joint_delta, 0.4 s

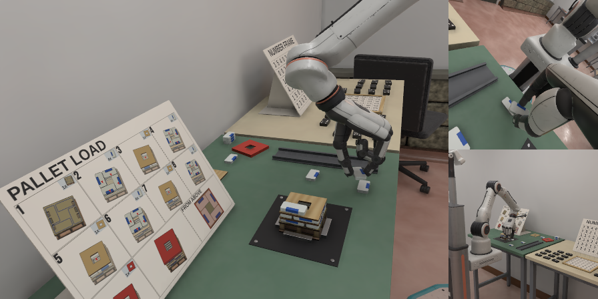R joints -16 26 102 -35 107 143, 460 88 65, 1 2 -100, -94 -33 -1, 8, tips 21 45 176, 22 87 178, 9 62 96, -14 58 84, -30 57 76. Torso joints 479. Base. Camera 419 871 483, 41 -81 -42, -90 -42 -9

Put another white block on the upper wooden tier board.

R373494490334464279492t500509497i501492498m500500495r499502496l500501496 B500500500
